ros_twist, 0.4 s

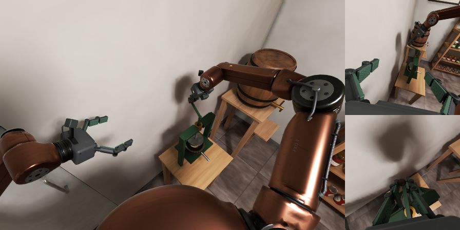R 658 -316 1227, 45 5 -89, 11 -99 0, 22. L 442 88 1374, 53 -70 -47, -83 -55 -11, 138. Camera 62 -22 1863, 62 -17 -77, -27 -96 0

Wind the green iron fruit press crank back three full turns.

right_twist: {linear: {x: -0.112, y: 0.172, z: 0.004}, angular: {x: 0.06, y: -0.17, z: 0.53}}
right_gripper: {position: 0.015}
left_twist: {linear: {x: 0.000, y: 0.000, z: 0.000}, angular: {x: 0.00, y: 0.00, z: 0.00}}
left_gripper: {position: 0.138}
